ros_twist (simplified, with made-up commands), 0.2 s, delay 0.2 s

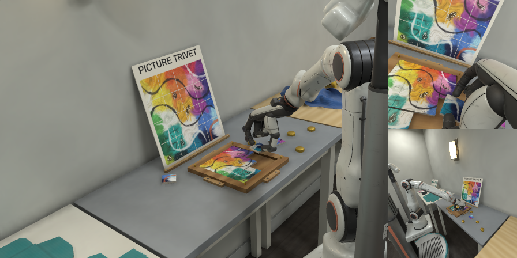R 544 -170 868, 4 24 -97, 100 -7 3, 24, tips 24 35 156, 24 97 157, 9 64 89, -14 60 80, -31 60 72. Base. Camera -380 777 1528, 74 -54 -40, -62 -78 -8

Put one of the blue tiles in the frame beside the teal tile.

twist: {linear: {x: -0.070, y: 0.073, z: -0.047}, angular: {x: -0.01, y: 0.01, z: 0.34}}
gripper: {position: 0.009}
thumb: {thumb_x: 0.000, thumb_y: 0.000, thumb_z: 0.000}
index: {index_x: 0.000, index_y: 0.000, index_z: 0.000}
middle: {middle_x: 0.000, middle_y: 0.000, middle_z: 0.000}
ring: {ring_x: 0.000, ring_y: 0.000, ring_z: 0.000}
little: {little_x: 0.000, little_y: 0.000, little_z: 0.000}
cmd_vel: {linear: {x: 0.000, y: 0.000}, angular: {z: 0.00}}
